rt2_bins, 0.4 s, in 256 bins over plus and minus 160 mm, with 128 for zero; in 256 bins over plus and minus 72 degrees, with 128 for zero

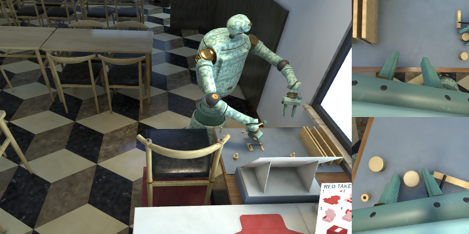R 553 -123 778, 4 50 -87, 100 -6 1, 44. L 604 121 909, 36 -35 -86, -70 -71 0, 44. Base. Camera 1146 -1358 1976, -59 49 -65, 61 79 5

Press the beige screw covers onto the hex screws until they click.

0 128 127 127 128 128 128 255 128 128 128 128 128 128 152 128 128 128
